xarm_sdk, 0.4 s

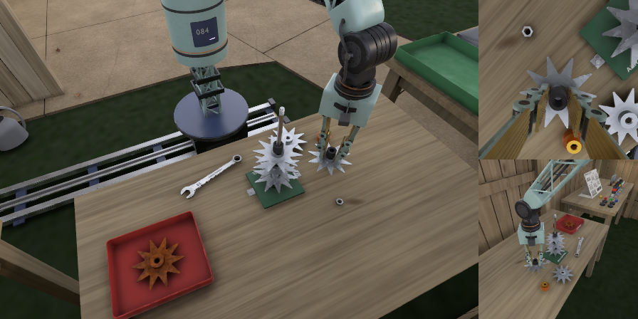R 969 116 83, 0 0 -100, -80 -60 0, 33. Camera 1362 -327 741, -58 21 -79, 39 92 -4
arm.set_servo_cartesian([969.3, 115.6, 83.3, -179.9, -0.1, -52.8])
arm.set_gripper_position(158)

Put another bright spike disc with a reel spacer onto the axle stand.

arm.set_servo_cartesian([968.0, 106.3, 181.9, -179.9, 0.3, -51.5])
arm.set_gripper_position(118)
